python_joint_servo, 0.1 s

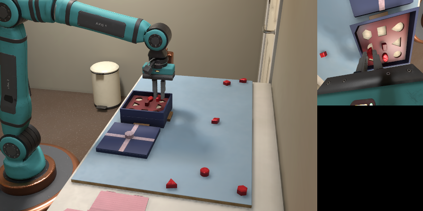R joints -9 4 99 0 77 -89, 688 96 104, 0 0 -100, -99 -14 0, 16. Base. Camera 1129 -1039 695, -32 83 -46, 93 36 -1
arm.servo_j([-0.153, 0.070, 1.729, -0.003, 1.337, -1.557])
arm.gripper.move(0.016)
base.move(0.000, 0.000, 0.000)

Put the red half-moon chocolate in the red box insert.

arm.servo_j([-0.154, 0.071, 1.736, -0.005, 1.329, -1.556])
arm.gripper.move(0.014)
